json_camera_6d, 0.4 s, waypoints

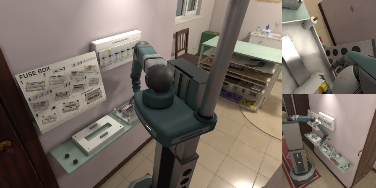R -49 92 1407, -49 79 37, 76 59 -28, 54, tips 17 0 124, 16 94 126, 6 44 67. Base. Camera 936, 3 -83 -56
{"arm": {"position": [-0.049, 0.092, 1.407], "rotation": [0.437, -0.142, 0.888, 0.757, 0.591, -0.278], "gripper": 0.054, "thumb": [0.017, 0.000, 0.124], "index": [0.016, 0.094, 0.126], "middle": [0.006, 0.044, 0.067]}, "base": [0.000, 0.000, 0.000]}

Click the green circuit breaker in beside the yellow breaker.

{"arm": {"position": [-0.038, 0.087, 1.394], "rotation": [0.288, -0.244, 0.926, 0.784, 0.615, -0.082], "gripper": 0.053, "thumb": [0.015, 0.000, 0.124], "index": [0.016, 0.093, 0.126], "middle": [0.006, 0.044, 0.074]}, "base": [0.000, 0.000, -0.001]}
